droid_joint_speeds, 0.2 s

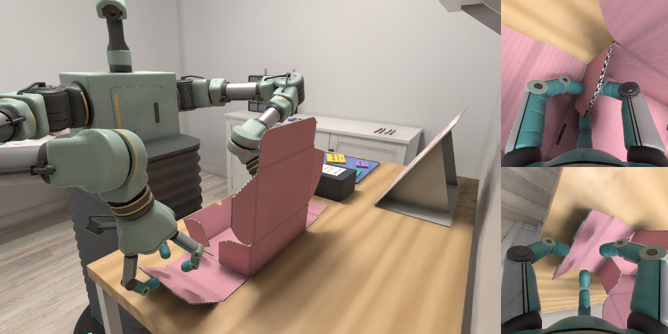R joints 85 52 -85 98 -108 94 107, 504 -227 51, 0 32 -95, 0 95 32, 48, tips 0 -32 134, 28 16 133, -28 16 132. L joints 98 27 -118 120 -162 87 49, 546 112 14, 62 2 -78, 67 -53 52, 0, tips 0 8 132, 12 -4 133, -4 -1 133. Torso joints 263. Base. Camera 879 -479 396, -58 74 -33, 79 62 1

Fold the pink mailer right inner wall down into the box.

[-0.31, 0.05, 0.07, -0.27, 0.14, -0.29, -0.25, 0.65, 0.000, 0.004, -0.006, 0.000, 0.000, 0.000, 0.000, 0.000, 0.000, 0.00, 0.00, 0.00, 0.00, 0.00, 0.00, 0.00, 1.00, 0.000, 0.000, 0.000, 0.000, 0.000, 0.000, 0.000, 0.000, 0.000, 0.000, 0.000, 0.000, 0.00]
